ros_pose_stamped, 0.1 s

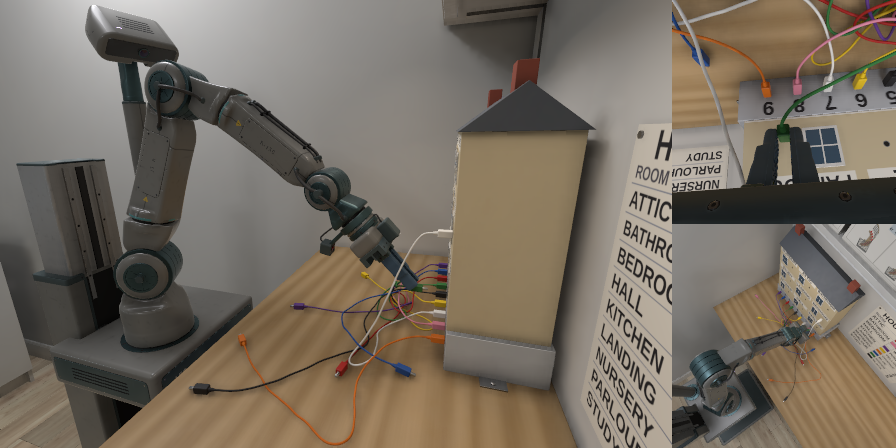R 624 48 1007, 69 1 -73, -1 100 1, 11. Base. Camera 680 -521 1268, -31 91 -26, 95 32 -2
pose: {position: {x: 0.6236, y: 0.0482, z: 1.0067}, orientation: {x: -0.002, y: 0.929, z: 0.005, w: 0.370}}
gripper: {position: 0.0108}
base: {forward: 0.0000, left: 0.0000, turn_left: 0.000}

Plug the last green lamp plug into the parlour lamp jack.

pose: {position: {x: 0.6386, y: 0.0359, z: 1.0075}, orientation: {x: -0.002, y: 0.928, z: 0.005, w: 0.372}}
gripper: {position: 0.0000}
base: {forward: 0.0001, left: 0.0000, turn_left: 0.000}
